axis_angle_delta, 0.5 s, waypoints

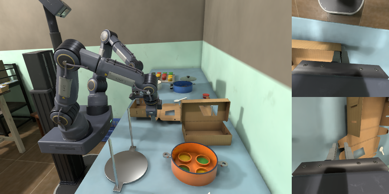R 493 -144 45, 0 42 -91, 1 91 42, 21. L 374 76 29, 0 -9 -100, 1 100 -9, 2. Base. Camera 575 -884 457, -14 92 -38, 99 13 -6

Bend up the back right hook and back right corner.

right position: 0.0 1.1 -0.2; rotation: -0.98 0.21 0.04 0.7
left position: 0.0 0.2 0.3; rotation: -1.00 0.08 0.00 2.7; gripper: 0.0
base: 0.0 0.0 0.0
